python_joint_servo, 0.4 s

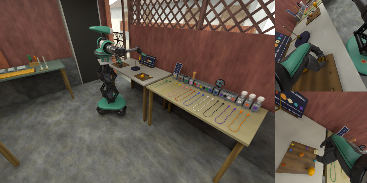R joints 96 77 -98 113 -114 57 -138, 500 -316 1071, 0 0 -100, 100 2 0, 20, tips 15 22 125, 15 72 125, 6 43 74, -10 40 66, -22 39 60. L joints -28 33 9 115 69 -68 -65, 282 253 823, -1 -5 -100, -45 89 -5, 15, tips 16 -33 124, 23 -61 125, 6 -64 125, -10 -40 61, -21 -40 55. Torso joints 360. Base. Camera -320 -1976 1659, 34 78 -53, 92 -40 -1
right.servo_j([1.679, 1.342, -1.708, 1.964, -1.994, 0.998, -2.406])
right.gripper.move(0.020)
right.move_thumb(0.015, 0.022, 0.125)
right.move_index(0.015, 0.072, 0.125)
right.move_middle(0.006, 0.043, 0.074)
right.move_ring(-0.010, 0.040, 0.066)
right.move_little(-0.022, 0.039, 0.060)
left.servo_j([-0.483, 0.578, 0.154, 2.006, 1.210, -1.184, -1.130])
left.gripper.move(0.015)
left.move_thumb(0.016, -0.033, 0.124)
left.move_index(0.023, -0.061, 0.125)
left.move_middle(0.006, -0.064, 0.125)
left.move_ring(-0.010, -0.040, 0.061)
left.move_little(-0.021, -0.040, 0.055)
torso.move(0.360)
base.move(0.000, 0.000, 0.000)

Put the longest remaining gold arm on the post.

right.servo_j([1.679, 1.343, -1.708, 1.964, -1.993, 0.998, -2.407])
right.move_thumb(0.015, 0.023, 0.125)
right.move_index(0.015, 0.072, 0.126)
right.move_middle(0.006, 0.043, 0.075)
right.move_ring(-0.010, 0.041, 0.065)
right.move_little(-0.021, 0.039, 0.059)
left.servo_j([-0.502, 0.578, 0.163, 2.065, 1.174, -1.169, -1.106])
left.gripper.move(0.000)
left.move_thumb(0.017, -0.052, 0.117)
left.move_index(0.022, -0.052, 0.122)
left.move_middle(0.006, -0.052, 0.120)
left.move_ring(-0.010, -0.040, 0.057)
left.move_little(-0.021, -0.041, 0.052)
